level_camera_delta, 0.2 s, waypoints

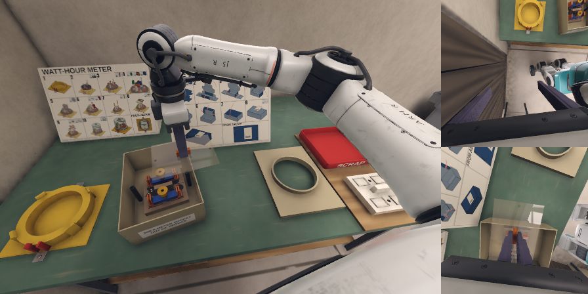R -108 332 329, -1 100 0, 31 0 -95, 11. L -499 76 -192, 0 100 0, 94 0 34, 128. Base. Head -20 44. Camera 489, 0 69 72, 100 0 0

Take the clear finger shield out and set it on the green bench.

R586521549501496500489 L500500500 B500500500
